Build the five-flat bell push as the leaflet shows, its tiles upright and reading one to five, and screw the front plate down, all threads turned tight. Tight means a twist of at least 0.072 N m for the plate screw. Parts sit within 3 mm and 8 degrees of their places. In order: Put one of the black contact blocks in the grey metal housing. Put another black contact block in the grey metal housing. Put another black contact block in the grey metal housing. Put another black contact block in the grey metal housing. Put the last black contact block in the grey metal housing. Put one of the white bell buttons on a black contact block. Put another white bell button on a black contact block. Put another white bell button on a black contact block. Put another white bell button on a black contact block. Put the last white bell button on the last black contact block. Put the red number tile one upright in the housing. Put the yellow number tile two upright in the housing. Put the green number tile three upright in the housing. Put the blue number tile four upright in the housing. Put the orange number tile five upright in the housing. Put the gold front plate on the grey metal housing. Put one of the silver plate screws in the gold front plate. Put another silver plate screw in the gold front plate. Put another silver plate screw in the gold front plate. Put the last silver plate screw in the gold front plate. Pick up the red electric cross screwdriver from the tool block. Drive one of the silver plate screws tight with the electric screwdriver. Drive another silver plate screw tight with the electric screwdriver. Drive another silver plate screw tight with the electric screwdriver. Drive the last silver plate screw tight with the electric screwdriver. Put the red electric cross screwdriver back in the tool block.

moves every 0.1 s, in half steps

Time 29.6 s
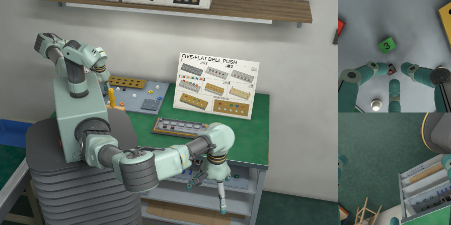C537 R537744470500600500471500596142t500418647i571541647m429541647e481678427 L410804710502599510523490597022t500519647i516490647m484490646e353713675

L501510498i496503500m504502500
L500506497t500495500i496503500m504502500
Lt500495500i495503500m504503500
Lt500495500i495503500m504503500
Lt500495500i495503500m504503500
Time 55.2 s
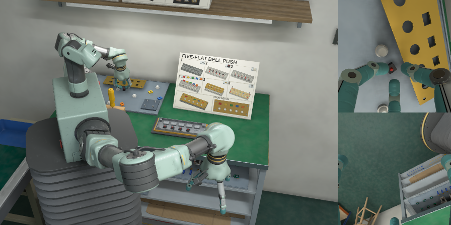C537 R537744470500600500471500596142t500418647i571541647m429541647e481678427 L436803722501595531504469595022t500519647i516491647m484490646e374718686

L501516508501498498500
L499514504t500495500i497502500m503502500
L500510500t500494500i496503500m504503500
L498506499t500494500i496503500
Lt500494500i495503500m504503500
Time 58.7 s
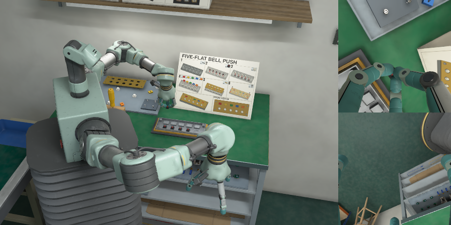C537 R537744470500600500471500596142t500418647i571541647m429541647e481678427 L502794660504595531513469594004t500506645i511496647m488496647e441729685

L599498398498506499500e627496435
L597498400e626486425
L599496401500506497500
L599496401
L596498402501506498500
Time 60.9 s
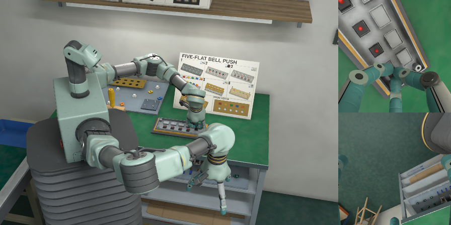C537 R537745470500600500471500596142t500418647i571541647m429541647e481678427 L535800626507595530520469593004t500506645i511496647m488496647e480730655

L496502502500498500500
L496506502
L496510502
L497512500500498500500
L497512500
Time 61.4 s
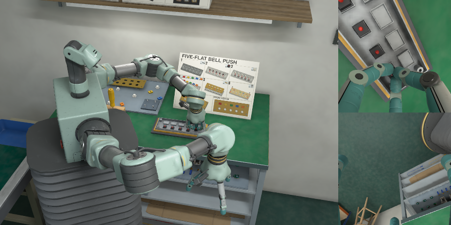C537 R537745470500600500471500596142t500418647i571541647m429541647e481678427 L535802627506595531519469593004t500506645i511496647m488496647e480731655

L497510500
L497508500
L497506500
L497504500
L499502502
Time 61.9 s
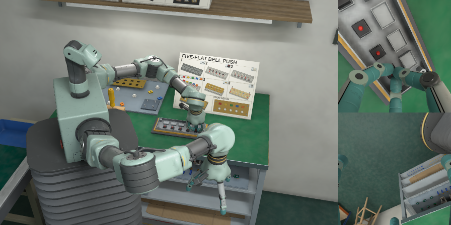C537 R537745470500600500471500596142t500418647i571541647m429541647e481678427 L535804627506595531519469593004t500506645i511496647m488496647e480733655

hold
L497500500
hold
hold
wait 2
Lt500502500i496500498m504500498
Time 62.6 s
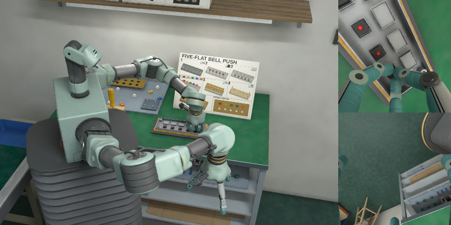C537 R537745470500600500471500596142t500418647i571541647m429541647e481678427 L535805627506595531519469593004t500506645i511496647m488496647e480733655

Lt500506501i500498499m501498499
Lt500509501i502496500m499497500
Lm498497500
Li502497500
hold
L499494502
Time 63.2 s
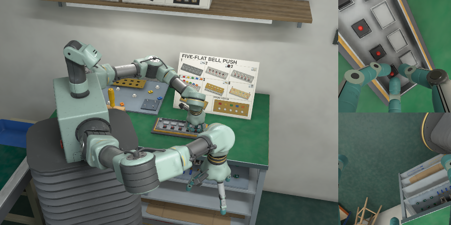C537 R537745470500600500471500596142t500418647i571541647m429541647e481678427 L535805627506595531519469593014t500515646i513492646m487493646e480733655

L499490502
L499480502
L496472502t500505500i504498500m496497500
L490454510t500506500i505498500m495497500
L480442525i504498500
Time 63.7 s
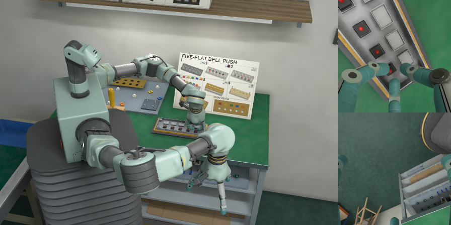C537 R537745470500600500471500596142t500418647i571541647m429541647e481678427 L535801627506595531519469593022t500519646i516491646m484491646e480730655

L458446553497500500500
L437462583494500501500
L419480604492500501500
L414490615489500502500
L411494616489500502500
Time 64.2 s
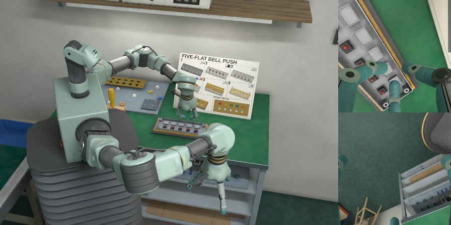C537 R537744470500600500471500596142t500418647i571541647m429541647e481678427 L523794642506596527519472594026t500521646i518490646m482489646e466725671

L413496617489500502500
L417498618490502503500
L420498620490500503500
L424498622490500503500
L427498627490500503500
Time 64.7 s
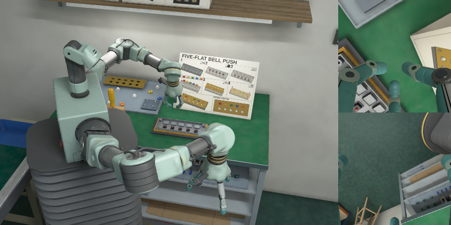C537 R537744470500600500471500596142t500418647i571541647m429541647e481678427 L507794666504598520520480596026t500521646i518490646m482489646e442725686

L433498629490500503500
L438498633492500501500
L444498635490500500500
L450498636490502500500
L455498637490502500500
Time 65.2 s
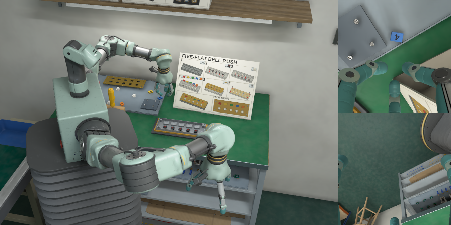C537 R537744470500600500471500596142t500418647i571541647m429541647e481678427 L495794693503599512521487597026t500521646i518490646m482489646e424724691

L459498638492500501500
L461498639492500501500
L460500636490500503500
L464514624492500501500
L469528603492502501500
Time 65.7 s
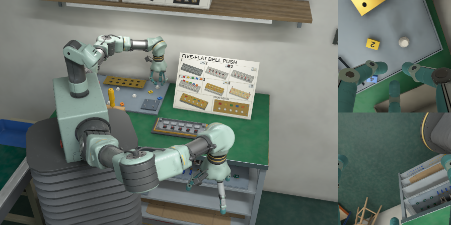C537 R537744470500600500471500596142t500418647i571541647m429541647e481678427 L487795721501600505521495598026t500521646i518490646m482489646e422724691

L479542568492502501500
L488544538492502501500
L495532514
hold
hold
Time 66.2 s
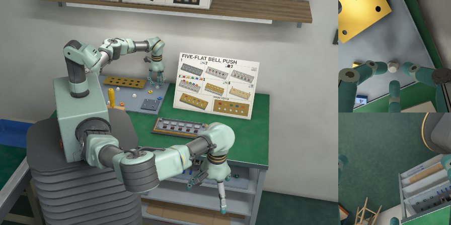C537 R537744470500600500471500596142t500418647i571541647m429541647e481678427 L485802730500600499522501598026t500521646i518490646m482489646e428728690

hold
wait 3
L500496497
L501496496
hold
hold
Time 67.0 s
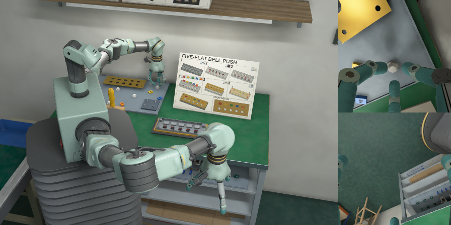C537 R537744470500600500471500596142t500418647i571541647m429541647e481678427 L485802730500600500522500598026t500521646i518490646m482489646e428728690

hold
L499510494
L499522492
L497526490
L497522493t500496500i497502500m503502500
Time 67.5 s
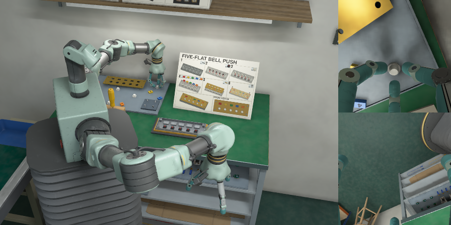C537 R537744470500600500471500596142t500418647i571541647m429541647e481678427 L485806729500600500522500598026t500521646i518490646m482489646e428730689

L498512496t500495500i496502500m504502500
L498506499i496502500m504502500
Lt500495500i496502500m504502500
Lt500495500i496502500m504502500
Li496502500m504502500
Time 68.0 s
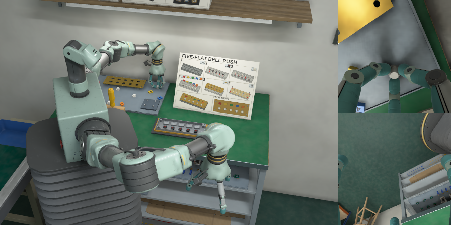C537 R537744470500600500471500596142t500418647i571541647m429541647e481678427 L485807729500600500522500598014t500514647i513492647m486492647e429731689

Lt500498499i496502498m503502498
Lt500498498i496503497m504502497
hold
L498496499i497502498m503502498
L497490498
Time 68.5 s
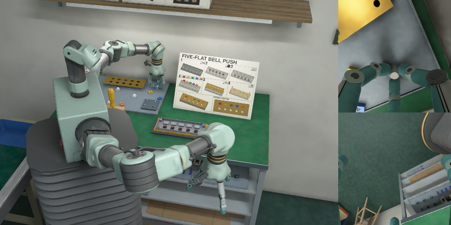C537 R537744470500600500471500596142t500418647i571541647m429541647e481678427 L485807729500600500522500598014t500515646i513493646m487492646e429731689

L497484498
L498474496
L500454493
L500434483502500501500
L504430449
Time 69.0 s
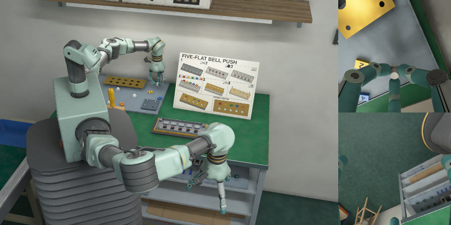C537 R537744470500600500471500596142t500418647i571541647m429541647e481678427 L485800727500600500522500598014t500515646i513493646m487492646e427728690

L509440411
L513460377e465478507
L515478361e472484505
L515490354
L515498354
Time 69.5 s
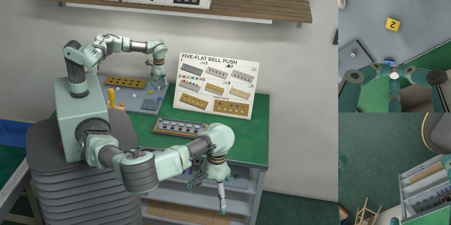C537 R537745470500600500471500596142t500418647i571541647m429541647e481678427 L488794702500600501522499598014t500515646i513493646m487492646e419723692

L515498354497498500500
L515498354
L516498352
L515498354
L516498352
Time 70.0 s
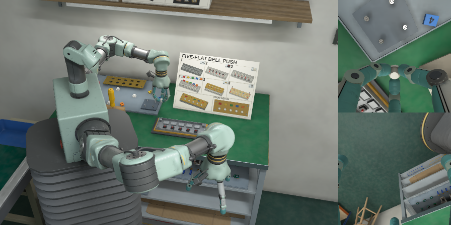C537 R537744470500600500471500596142t500418647i571541647m429541647e481678427 L492794673500600501521499598014t500515646i513493646m487492646e424724691

L515498354
L515498354
L515498357e586514472
L514504366e585514469
L511510380
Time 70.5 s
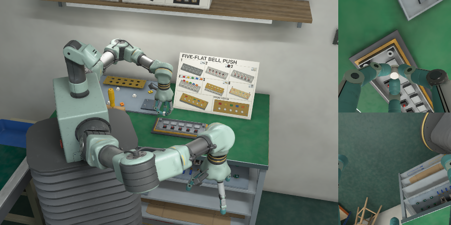C537 R537744470500600500471500596142t500418647i571541647m429541647e481678427 L495794644500600501521500598014t500515646i513493646m487492646e438727687

L508524413
L505532445
L501526474
hold
hold
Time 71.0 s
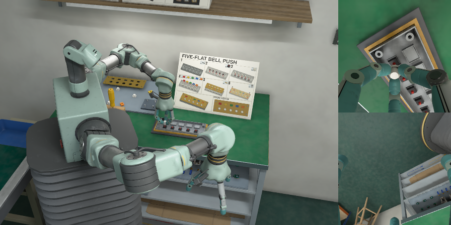C537 R537745470500600500471500596142t500418647i571541647m429541647e481678427 L496799635500600500521500598014t500515646i513493646m487492646e446731683

L497500500
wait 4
L496498502
hold
hold
Li496501498m502502499
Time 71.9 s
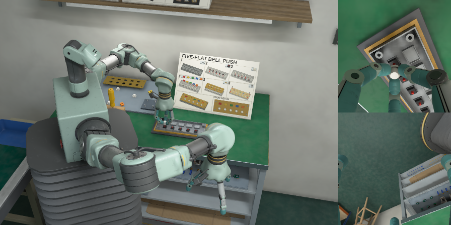C537 R537744470500600500471500596142t500418647i571541647m429541647e481678427 L496799635500600500521500598014t500515646i513493646m487492646e446731683

L499498502
hold
hold
L496504502
L494510501
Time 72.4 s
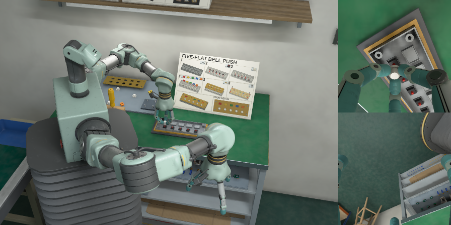C537 R537744470500600500471500596142t500418647i571541647m429541647e481678427 L496800635500600500521500598014t500514646i512492646m486493646e446731683

L494516501i498502499m503501499
L496516502
L497514500
L497512500
L497508500
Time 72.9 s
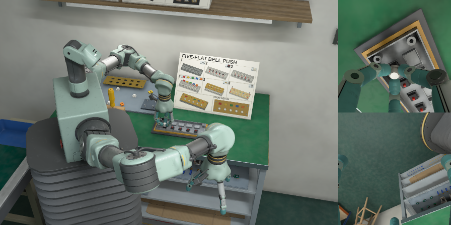C537 R537744470500600500471500596142t500418647i571541647m429541647e481678427 L496803635500600500521500598014t500514646i513492646m486492646e446733683

L497506500
hold
L497502500t500498499m502501499
Lt500499500i499501500m501500500
Lt500501500i501500500m499500500
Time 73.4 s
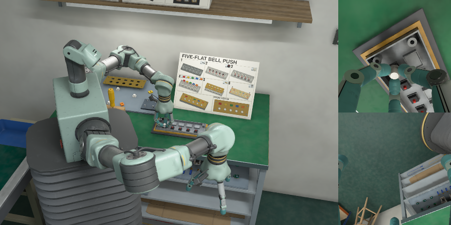C537 R537744470500600500471500596142t500418647i571541647m429541647e481678427 L496804635500600500521500598014t500515646i513492646m486492646e445734683

Lt500502500i502499500m498499500
Lt500503500i503498500m497499500
Lm498499500
Lt500502500
Lt500502500
hold
L500494500m500499500
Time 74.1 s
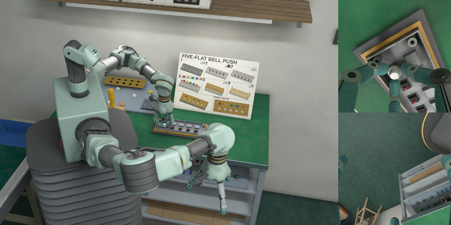C537 R537744470500600500471500596142t500418647i571541647m429541647e481678427 L496804635500600500521500598022t500519646i516491646m484491646e445734683

L500490500
L500482500
L496472502t500502500i502499500m498499500
L489456512
L479444529
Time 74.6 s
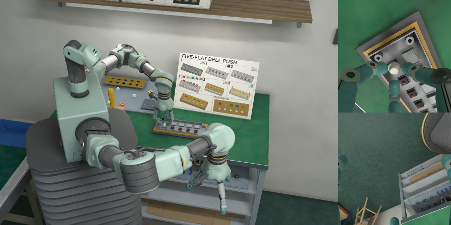C537 R537745470500600500471500596142t500418647i571541647m429541647e481678427 L495799636500600500521500598025t500521646i518490646m482490646e445732683

L460450560
L443464592
L428482613
L422492624
L421496626
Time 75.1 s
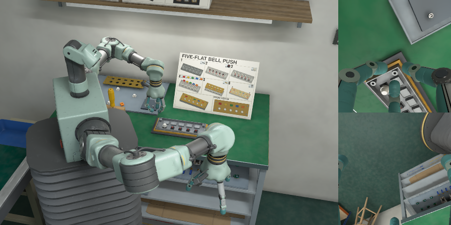C537 R537744470500600500471500596142t500418647i571541647m429541647e481678427 L484794655500600500521500598026t500521646i518489647m482489646e426726690

L421498626
L421498626
L421498626501500498500
L420498624
L420498624
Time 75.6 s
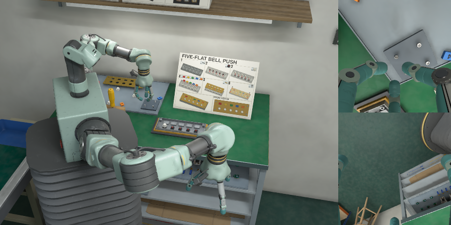C537 R537744470500600500471500596142t500418647i571541647m429541647e481678427 L470794678500600500521500598026t500521646i518489647m482489646e401723692

L420498624
L424502622
L429514611
L440528595
L458540563
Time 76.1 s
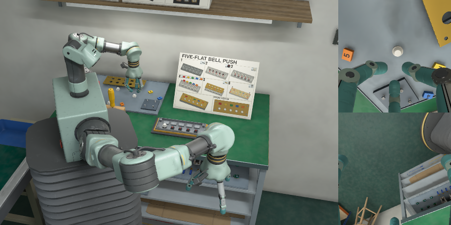C537 R537744470500600500471500596142t500418647i571541647m429541647e481678427 L454797704501600500521500598026t500521646i518489647m482489646e387720690

L476544534
L489534512
hold
hold
hold
L498498499
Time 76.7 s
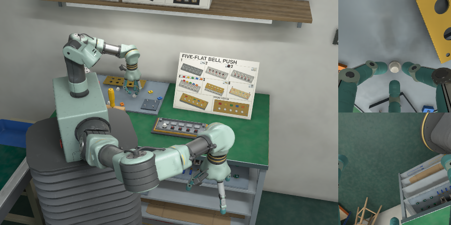C537 R537744470500600500471500596142t500418647i571541647m429541647e481678427 L452802707500600500521500598026t500521646i518489647m482489646e387721690

hold
L501506498
L502518497
L503524495499500502500
L502524497
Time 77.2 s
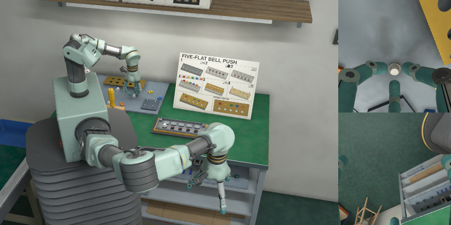C537 R537744470500600500471500596142t500418647i571541647m429541647e481678427 L453805707500600500521500598026t500521646i518489647m482489646e388722690

L501516498t500495500i496502500m504502500
L498510499
Lt500495500i496502500m504502500
Lt500495500i496503500m504503500
Lt500496500i496503500m504503500
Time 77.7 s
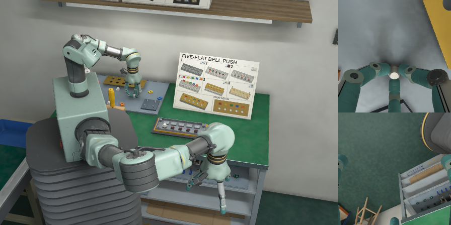C537 R537744470500600500471500596142t500418647i571541647m429541647e481678427 L453807707500600500521500598015t500515647i514492647m486492647e389722691

Lt500499499i498501499m501501499
Lt500498498i496502497m504502497
hold
L498496499i497502498m503502498
L498494499
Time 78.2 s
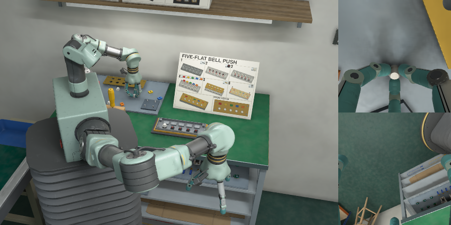C537 R537744470500600500471500596142t500418647i571541647m429541647e481678427 L453807707500600500521501598014t500515646i513493646m487492646e389722691

L498488499
L498480499
L500464497
L502444494
L516432474
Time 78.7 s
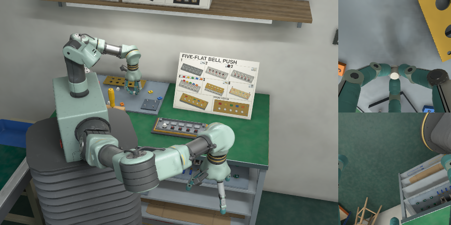C537 R537744470500600500471500596142t500418647i571541647m429541647e481678427 L453801706500600500521500598014t500515646i513493646m487493646e388721690

L538434446
L559450417
L573470397
L578486389e577508513
L582494384e591510510
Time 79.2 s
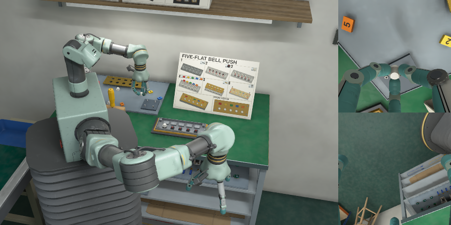C537 R537744470500600500471500596142t500418647i571541647m429541647e481678427 L466794689500600500521500598014t500515646i513493646m487493646e395722692

L582496384e600506507
L582496384
L580496383
L580496383
L580498383
